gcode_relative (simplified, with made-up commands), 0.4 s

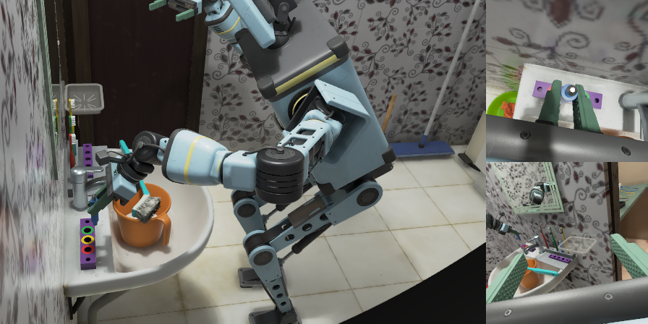R 413 -411 328, 75 66 -7, 66 -75 -2, 110. L 645 337 148, 64 3 -76, 3 -100 -2, 16. Base. Camera 608 1328 1027, -24 -77 -59, -97 21 12

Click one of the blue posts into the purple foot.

T2 G91 G1 X15.6 Y45.4 Z-46.8 A0.0 B0.0 C0.0 S0.0
